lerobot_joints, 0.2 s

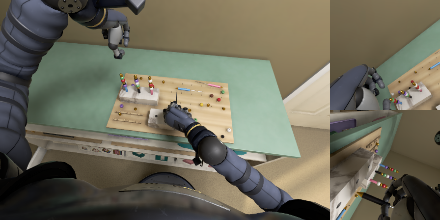R joints 4 27 -54 134 -14 -46 -44, 412 7 137, 94 1 -35, -1 100 0, 0, tips 17 35 106, 20 55 108, 6 45 63, -10 43 56, -22 42 51. L joints 68 43 -40 130 59 -115 62, 459 180 328, 0 0 -100, -100 0 0, 12, tips 17 -27 107, 18 -66 107, 6 -43 75, -10 -40 66, -21 -39 60. Torso joints 717. Base. Head 8 60. Camera 116 10 611, 50 7 -86, 14 -99 0
{"right_j1.pos": 4.5, "right_j2.pos": 27.4, "right_j3.pos": -54.1, "right_j4.pos": 134.1, "right_j5.pos": -13.7, "right_j6.pos": -46.0, "right_j7.pos": -43.8, "right_grip.pos": 0, "right_thumb_x.pos": 17.5, "right_thumb_y.pos": 35.4, "right_thumb_z.pos": 105.7, "right_index_x.pos": 19.6, "right_index_y.pos": 55.1, "right_index_z.pos": 107.6, "right_middle_x.pos": 6.3, "right_middle_y.pos": 45.1, "right_middle_z.pos": 62.6, "right_ring_x.pos": -10.0, "right_ring_y.pos": 43.4, "right_ring_z.pos": 55.6, "right_little_x.pos": -22.1, "right_little_y.pos": 41.5, "right_little_z.pos": 50.7, "left_j1.pos": 67.9, "left_j2.pos": 42.5, "left_j3.pos": -40.2, "left_j4.pos": 130.3, "left_j5.pos": 58.7, "left_j6.pos": -115.0, "left_j7.pos": 62.0, "left_grip.pos": 13, "left_thumb_x.pos": 17.1, "left_thumb_y.pos": -27.5, "left_thumb_z.pos": 106.7, "left_index_x.pos": 17.6, "left_index_y.pos": -66.5, "left_index_z.pos": 107.4, "left_middle_x.pos": 6.3, "left_middle_y.pos": -43.3, "left_middle_z.pos": 74.5, "left_ring_x.pos": -10.2, "left_ring_y.pos": -40.1, "left_ring_z.pos": 66.5, "left_little_x.pos": -21.0, "left_little_y.pos": -39.2, "left_little_z.pos": 60.0, "t1.pos": 716.7, "forward.pos": 0.0, "left.pos": 0.0, "turn_left.pos": 0.0, "pan.pos": 8.2, "tilt.pos": 59.8}

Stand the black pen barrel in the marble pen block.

{"right_j1.pos": 0.3, "right_j2.pos": 23.8, "right_j3.pos": -54.9, "right_j4.pos": 130.3, "right_j5.pos": -24.9, "right_j6.pos": -38.6, "right_j7.pos": -44.1, "right_grip.pos": 0, "right_thumb_x.pos": 18.6, "right_thumb_y.pos": 44.1, "right_thumb_z.pos": 101.2, "right_index_x.pos": 20.2, "right_index_y.pos": 47.6, "right_index_z.pos": 103.2, "right_middle_x.pos": 6.3, "right_middle_y.pos": 44.4, "right_middle_z.pos": 63.4, "right_ring_x.pos": -10.3, "right_ring_y.pos": 42.8, "right_ring_z.pos": 55.8, "right_little_x.pos": -21.6, "right_little_y.pos": 41.6, "right_little_z.pos": 51.0, "left_j1.pos": 67.8, "left_j2.pos": 42.6, "left_j3.pos": -40.2, "left_j4.pos": 130.4, "left_j5.pos": 58.7, "left_j6.pos": -114.9, "left_j7.pos": 62.0, "left_grip.pos": 13, "left_thumb_x.pos": 17.0, "left_thumb_y.pos": -28.2, "left_thumb_z.pos": 106.3, "left_index_x.pos": 17.2, "left_index_y.pos": -66.6, "left_index_z.pos": 107.8, "left_middle_x.pos": 6.3, "left_middle_y.pos": -43.4, "left_middle_z.pos": 74.6, "left_ring_x.pos": -10.4, "left_ring_y.pos": -40.1, "left_ring_z.pos": 65.8, "left_little_x.pos": -21.3, "left_little_y.pos": -39.3, "left_little_z.pos": 60.3, "t1.pos": 716.7, "forward.pos": 0.0, "left.pos": 0.0, "turn_left.pos": 0.0, "pan.pos": 8.2, "tilt.pos": 59.8}
